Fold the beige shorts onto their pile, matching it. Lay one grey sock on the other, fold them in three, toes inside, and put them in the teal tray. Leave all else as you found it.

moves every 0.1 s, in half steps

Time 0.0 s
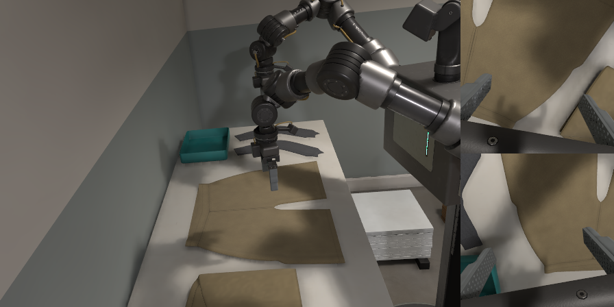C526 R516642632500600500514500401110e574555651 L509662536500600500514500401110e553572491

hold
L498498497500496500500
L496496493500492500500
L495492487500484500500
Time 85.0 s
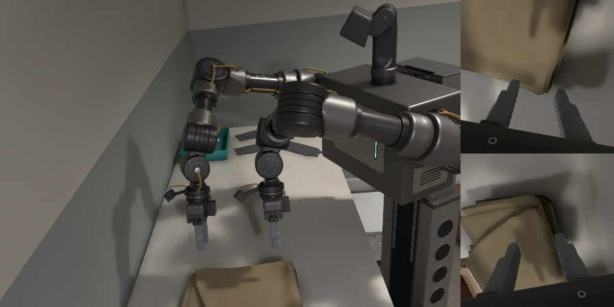C526 R458683492498596472511528595045e471589567 L507683488499596473502527596045e525580461

R507470521510524497500 L498474485509498499500
R506468522509526495500 L499474487509498499500
R506470522509526495500 L498474485510496501500
R507470524509524495500 L498474485509496499500
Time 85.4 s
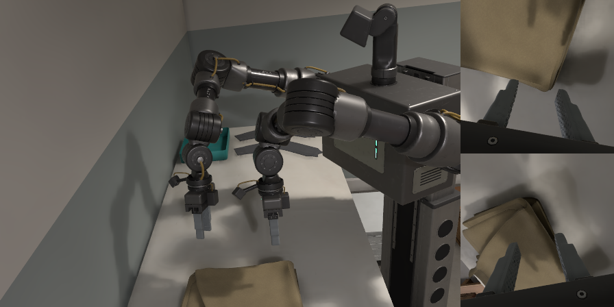C526 R460676497496598479530522593045e473584569 L507678485500598479500521598048e529577452

R506470522509524495500e512470500 L499474487509498499500
R507470521509526495500e512472500 L499474487509498499500
R507468521510526497500 L498474485509498499500
R508470523510526497500 L498476485509498499500
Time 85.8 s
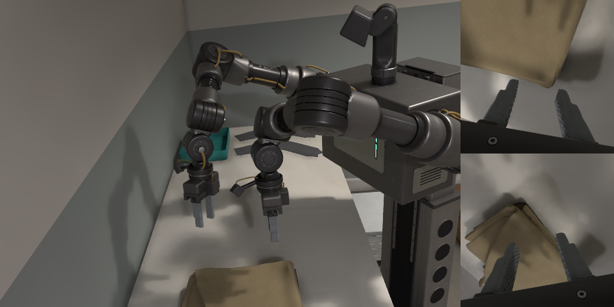C526 R461670501496599485545516588048e475579569 L506673482500599485499515599048e533574444

R507468521509524495500 L498474485508496502500
R506470522509524495503 L499474487508496502500e524482470
R506470522510526497500 L499474487509498499500
R507468521510526497500 L499474487509498499503
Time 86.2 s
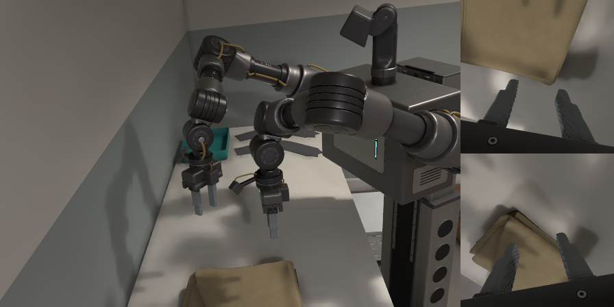C526 R462663507497600493564508577051e477574570 L506666478500600492496508600048e538570438

R507468521509524495500 L498474485509498499500
R506470519509524495500 L498476485509498499500
R505478518507520496500 L498480489507498500500
R505484513505514497500 L499486494504498500500
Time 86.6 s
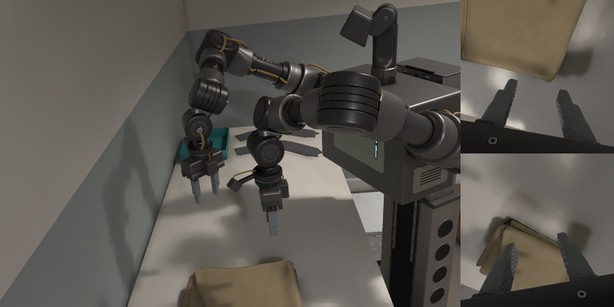C526 R464657511499600499576501565051e479571570 L506661475500600499495501600051e542569431

R502490508 L501492497
R501496502500502500500
L500500500
hold
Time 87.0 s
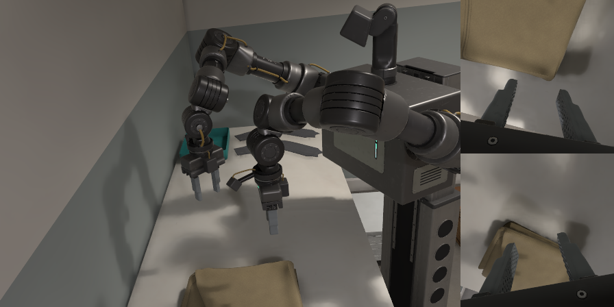C526 R464655511500600499578501562051e479570571 L505660475500600499494501600051e543568431

B499500500
B491500500
B476500500
B460500500
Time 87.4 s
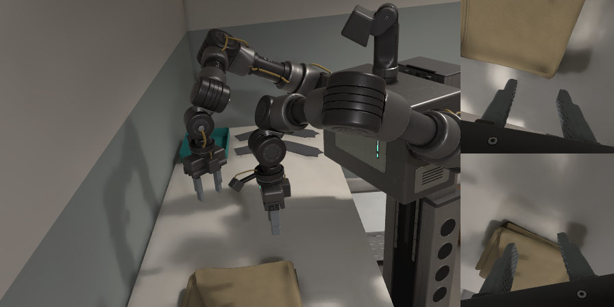C526 R467656513501600500578500562051e483570573 L508661476501600500494500600051e547569433

B452500500
B451500500
L509494504501500502500 B457500500
L494504497 B470500500
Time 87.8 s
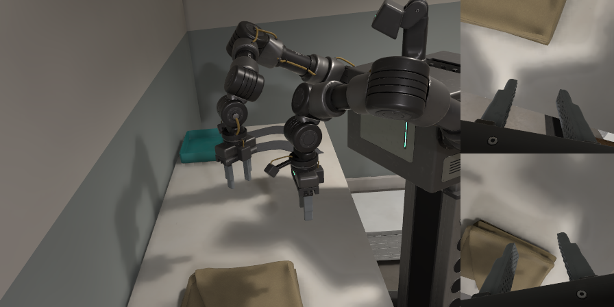C526 R489654522499600499578501562051e502570581 L530659486499600499494501600051e566568441

hold
B499500497
B501500492
B500500486
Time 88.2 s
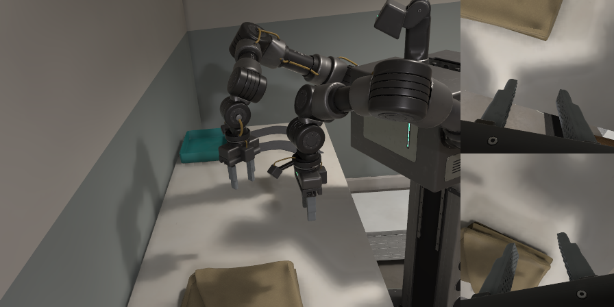C526 R489656524500600500579500562051e505570583 L529661487501600500495500600051e567569442

B500500480
R503496505 L505496504 B500500474
B500500468
R496504500 B500500463
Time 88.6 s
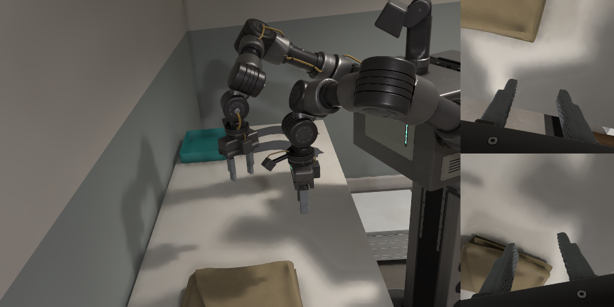C526 R488655535500600499583501556051e508570592 L526660495500600500503500600051e559569447

B500500458
L502498503 B500500453
B500500449
R501498502 B500500443
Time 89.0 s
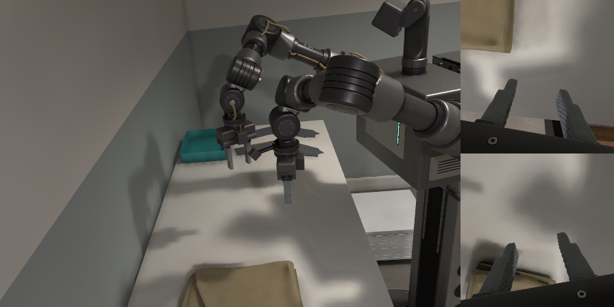C526 R487655554500600500590501543051e514570609 L519660510500600500517500599051e545569458

R499500503 B500500439
B500500435
R501500502500502500500 L501500502 B500500432
B500500429
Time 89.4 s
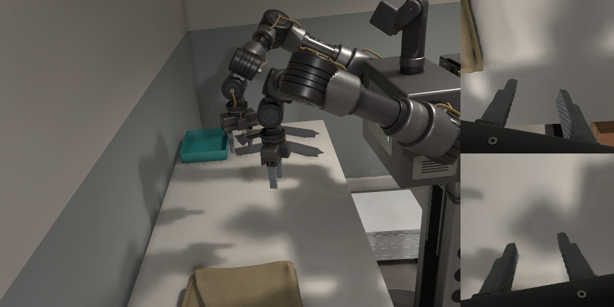C526 R490656582500600500597500524051e528570630 L512660531500600500536500593051e528569475

B500500426
B500500421
B500500420
B500500419
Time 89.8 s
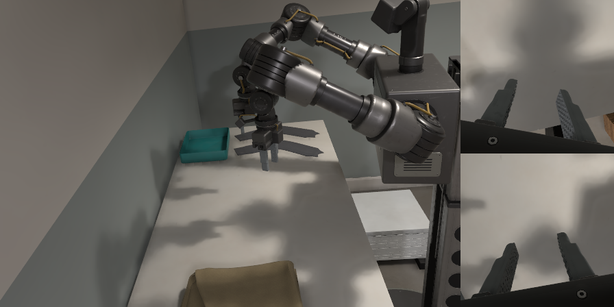C526 R500656613500600500600500501051e548570651 L511660559500600500556500583051e513569500

L501498502 B500500417
B500500415
R503498501 B500500415
B500500414
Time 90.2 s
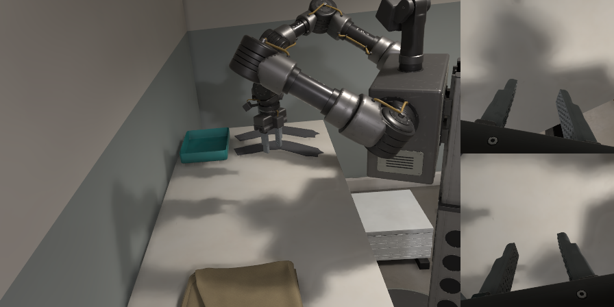C526 R520655643500600500597500476051e576570667 L516660588500600500575500566051e504569531

B500500414
B500500415
B500500415
B500500417
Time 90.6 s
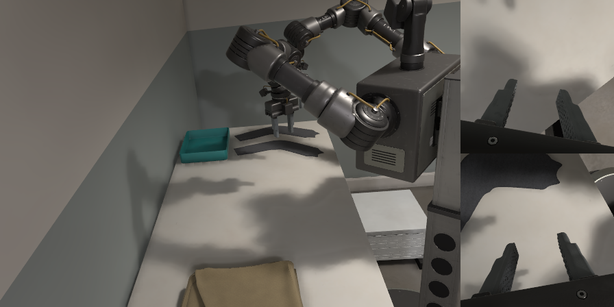C526 R547655667499600500587500452051e607570677 L529660615500600500590500544051e502569563

B500500418
B500500422
B500500423
R499500498 B500500425
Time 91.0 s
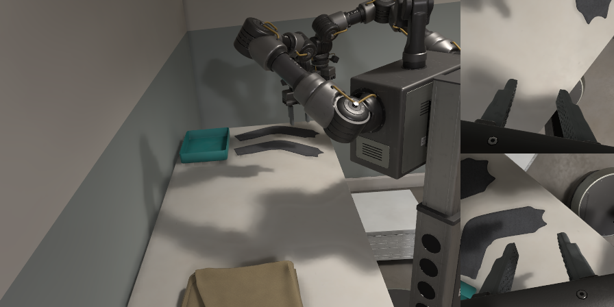C526 R577655683499600500573500432051e637570678 L547660637500600500598500521051e509569592

B500500428
B500500434
L499500498 B500500438
B500500441
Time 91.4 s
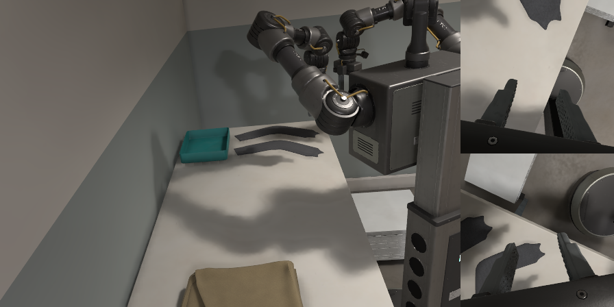C526 R605656690499600500558500418051e663570673 L566660651500600500600500501051e520569616

B500500445
B500500450
L499500498 B500500455
R497500499 B500500460
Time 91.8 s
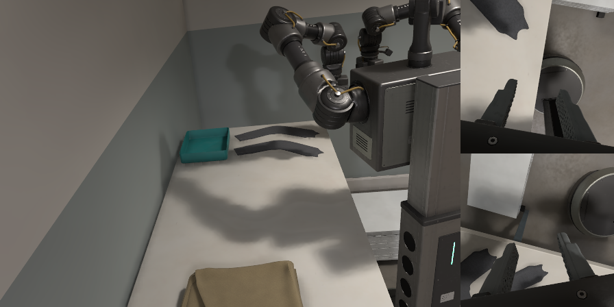C526 R627656692499600500544501410051e681570666 L582660659500600500599500485051e531569632

B500500465
B500500470
B500500476
B500500482
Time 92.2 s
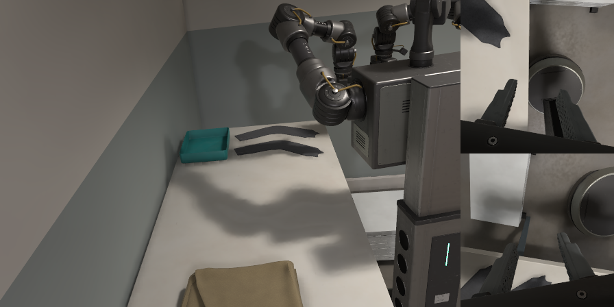C526 R639656691500600500536501407051e691570660 L592660663500600500597500476051e538569640

R497498499500498500500 L497500499 B500500488
B500500494
B503500498
B514500500
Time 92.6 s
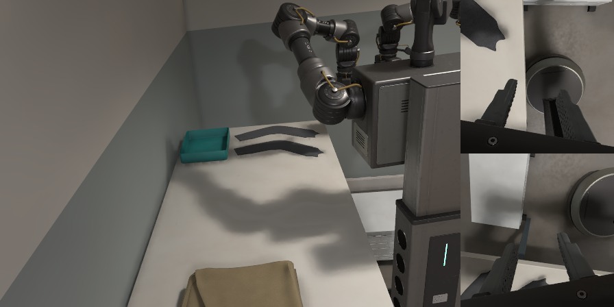C526 R642655691499600500534501406051e694570659 L594660664500600500596500474051e540569643

B528500500
B541500500
B550500500
B557500500
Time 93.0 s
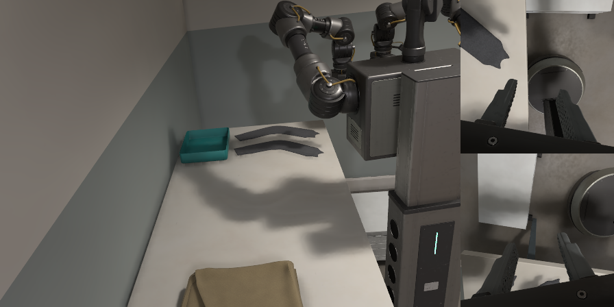C526 R641655708499600501534501406051e692570675 L593660680500600500596500474051e539569659

B559500500
B557500500
B550500500
B541500500
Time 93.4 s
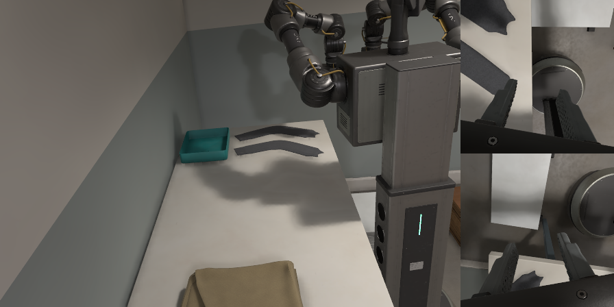C526 R638656733500600500534500406051e690570699 L591661705500600499596500474051e536569683

B529500500
B514500500
B504500504
B502500513
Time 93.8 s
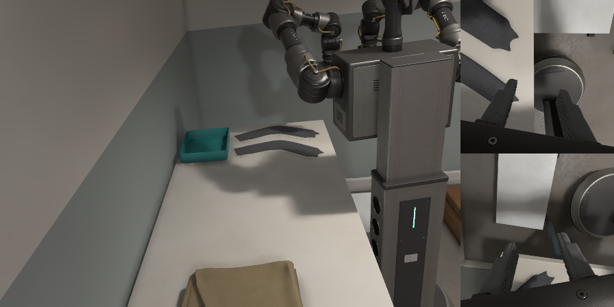C526 R638656741500600500534500406051e689570707 L590661714500600499596500474051e535569691

B504500526
R496502505 L495502503 B507500538
R492504507499500498500 B509501549
B510501558
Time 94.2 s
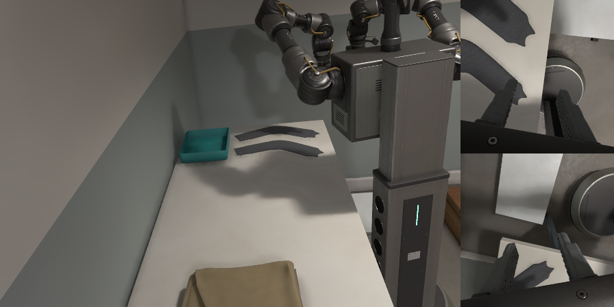C526 R622656744500600500544500410051e676570717 L577660711500600500599500484051e526569684

B511501565
B513501570
R499500498 B514501575
B514501577
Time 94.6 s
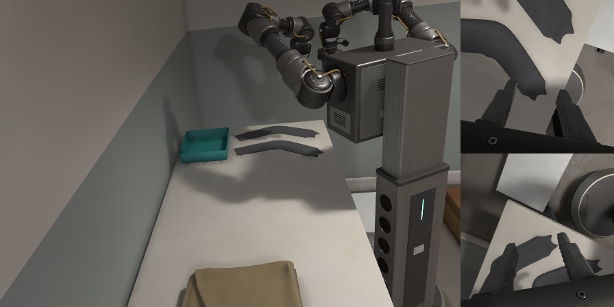C526 R591655745500600500562500422051e649570731 L554660704500600500600500505051e509569667

B514501577
R499498498 L498500497 B514501575
L500498496 B513501571
B512501565
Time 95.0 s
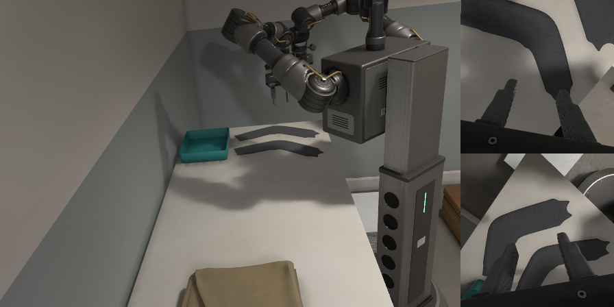C526 R561656742500600500576500436051e618570739 L533661694500600500597500525051e496569646

B510501557
B508501546
B507501536
R505498501 L505498501 B505501525
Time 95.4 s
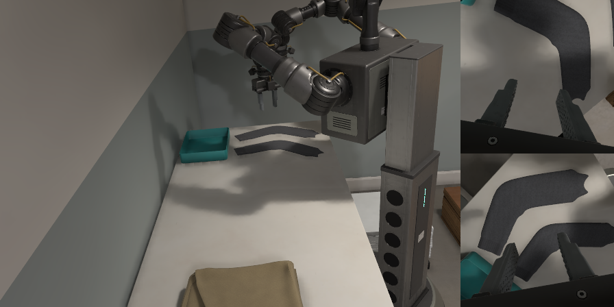C526 R537656733500600500586500450051e597570741 L518660682500600500591500542051e490569631

B502501513
L504500502
hold
R503500501
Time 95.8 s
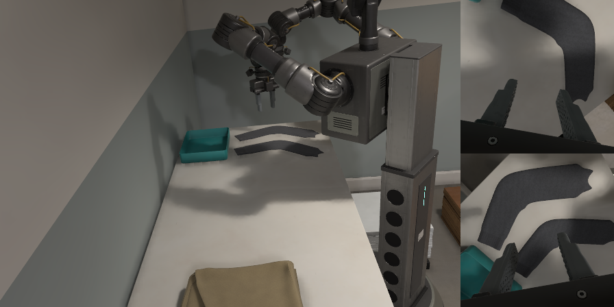C526 R534655732500600500588500452051e594570741 L516660680500600500590500544051e489569629

hold
hold
hold
hold
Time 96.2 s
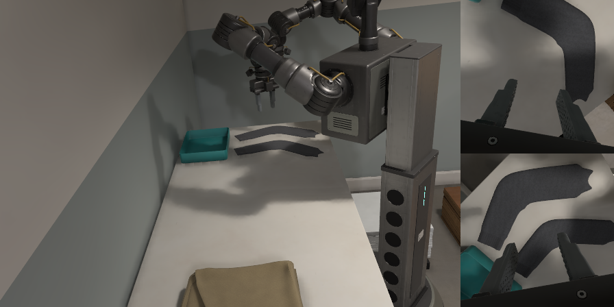C526 R534656732500600500588500452051e594570741 L516660680500600500590500544051e489569629

R509504499 L495502507 B500500500
R516510500500502500500 L484506516503502501500
R523516500 L474510527504502502500
R531522501500504500500 L466514538504502502500
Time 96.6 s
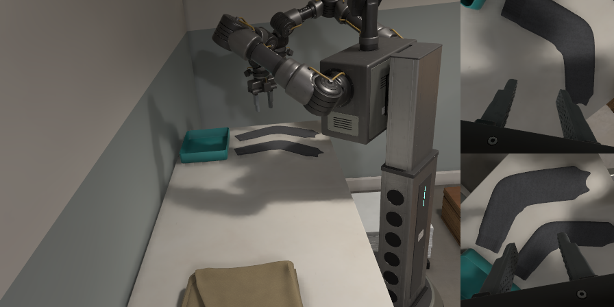C526 R537657732500600500587500451051e596571744 L514661683500600501590500543051e489570630

R536526498 L465518543504502502500
R538528499500504500500 L463520544506502503500
R538528499500504500500 L465522543506502503500
R535530496500504500500 L465522543506504503500
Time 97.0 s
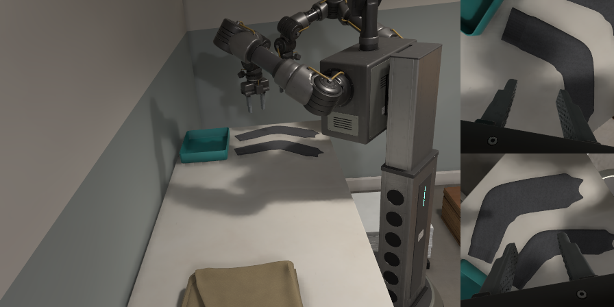C526 R545663732500600501586501448051e602574749 L506666693498600505591500541051e489575634

R533530497499504498500 L467524542506504503500
R531532498499504498500 L469524543506502503500
R530532496500504500500 L474526543506502503500
R529534497500504500500 L477528543506502503500
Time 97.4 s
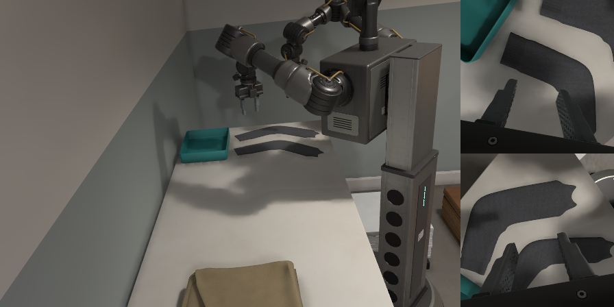C526 R551670731500600500584500446051e605579753 L500671701497600508592500540051e490580639

R526534497500504500500 L480528541504502502500
R525534495500504500500 L481528543504502502500
R521534497500504500500e506516510 L484530541506502503500
R521536497e503518510 L484532541506502503500
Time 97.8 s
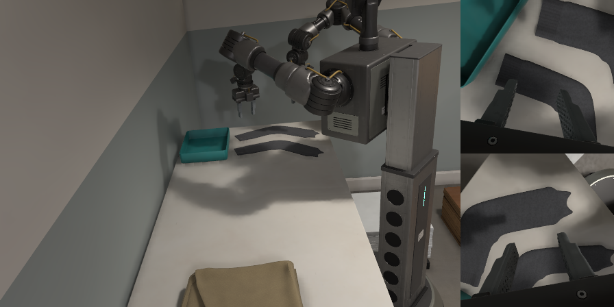C526 R557678731500600500582500443051e607583756 L495678712495599512593500538051e493587646

R519536494500502500500e502524511 L484534541505500501500
R519538494500504500500e502526511 L486536540505500501500
R519540496e502526511 L488538539506502503500
R518540495498502501500e501526509 L488540539
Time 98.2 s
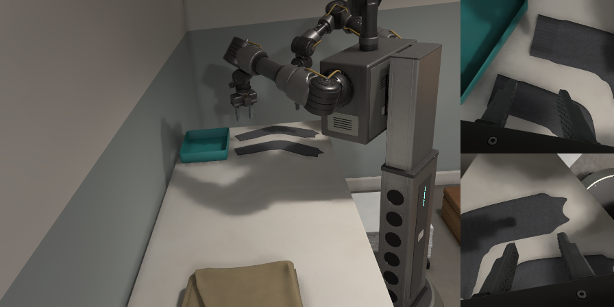C526 R561686730500600500581500442051e607588758 L492686721494599516593500537051e496594652

R517540493 L488540539505500501500
R516542496500502500500 L489542541506500503500
R513544495500504500500 L491544540
R512542493 L490546538504500502500
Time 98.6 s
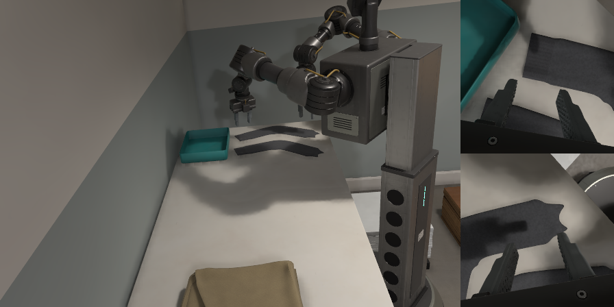C526 R564694729500600500580500440051e607595760 L490694729493598519593500537051e501604658

R512540493500502500500 L491544537506502503500e519560521
R510538494 L494540534e520560523
R506532494 L495534524504500502500e523550519
R503522498500502500500 L496522516e521530513
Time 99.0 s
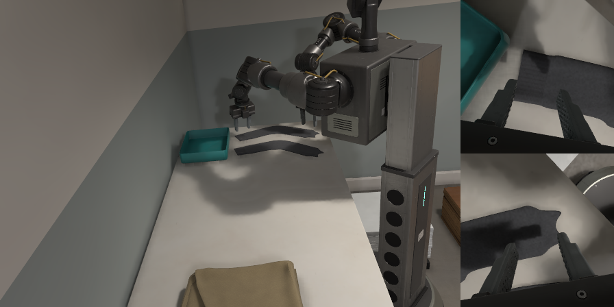C526 R567704727500600500579500439051e605602761 L488704736492597522593500536051e507616663

L499512510503500501500
R502504499
R499498498
hold
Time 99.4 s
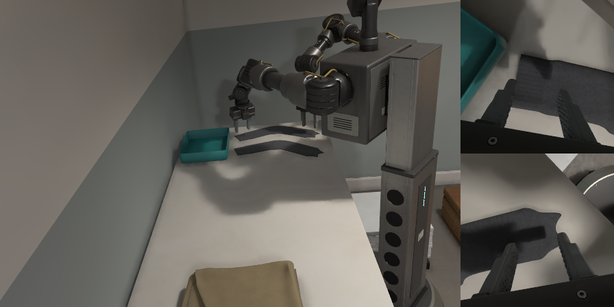C526 R567705727500600500579500438051e605603761 L488705738491597523593500536051e508618664

hold
hold
R500506500 L500506500
R500514500 L500512500
R500518500 L500518500
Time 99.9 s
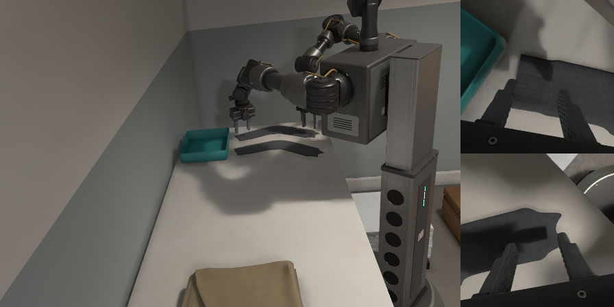C526 R567707727500600500579500438051e605604761 L488707738491597523593500536051e508619664

R500518500 L499518503
R502520499 L499518503
R502520499502498499500 L498516501
R500518500 L500518500
